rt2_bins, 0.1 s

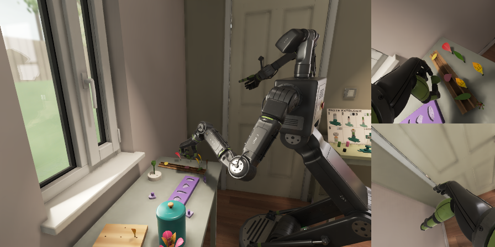R 435 -288 464, 93 14 -35, 5 -97 -25, 96, tips 15 -12 123, 21 106 124, 4 106 125, -13 107 122, -28 104 102. L 483 287 86, 2 4 -100, -98 -20 -3, 14, tips 17 -26 107, 17 -66 108, 6 -44 69, -10 -41 62, -21 -40 56. Base. Camera -188 1086 577, 62 -73 -27, -77 -64 -2

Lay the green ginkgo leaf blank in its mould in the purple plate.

0 128 128 128 128 128 128 0 128 128 128 128 128 128 128 128 128 128 128 128 128 128 128 118 131 128 128 128 142 225 128 128 128 128 128 128 128 128 128 128 128 128 128 128 128 128 128 128
